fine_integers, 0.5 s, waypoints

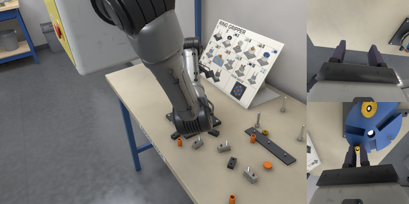R 344 68 144, 0 0 -100, -93 -37 0, 13. L 352 359 230, 0 0 -100, -6 -100 0, 60. Base. Camera -140 -662 698, 32 75 -58, 88 -46 -11
34412,6800,14388,25968,-17681,14,1311,35194,35871,22963,-31394,866,-75,6039,0,0,0

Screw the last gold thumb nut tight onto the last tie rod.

35065,4671,17090,26103,-17140,-14,5338,35043,35806,22925,-31405,874,-64,6039,2,-12,2
